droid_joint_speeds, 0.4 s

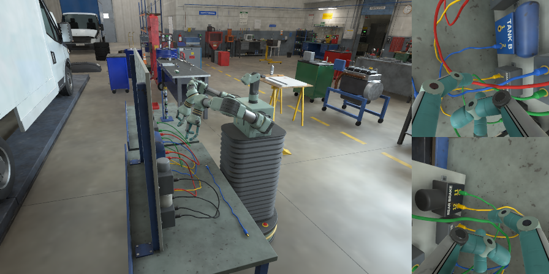R joints 116 31 -100 113 -131 109 66, 529 -153 308, 44 -17 -88, -82 33 -47, 31, tips 0 28 103, 19 10 146, -18 10 146. L joints 123 24 -107 110 -122 104 75, 520 125 317, 42 20 -89, 80 39 46, 31, tips 0 -28 103, 19 -10 146, -18 -10 146. Torso joints 308. Base. Camera 829 1521 973, -27 -87 -42, -96 29 1

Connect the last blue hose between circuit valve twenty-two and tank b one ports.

[-0.21, -0.03, -0.04, 0.41, -0.16, 0.33, 0.89, 0.78, 0.000, 0.000, 0.000, 0.000, 0.000, 0.000, 0.000, 0.000, 0.000, -0.21, 0.21, -0.06, 0.53, -0.15, 0.26, 0.94, 0.78, 0.000, 0.000, 0.000, 0.000, 0.000, 0.000, 0.000, 0.000, 0.000, 0.000, 0.000, 0.000, 0.000]
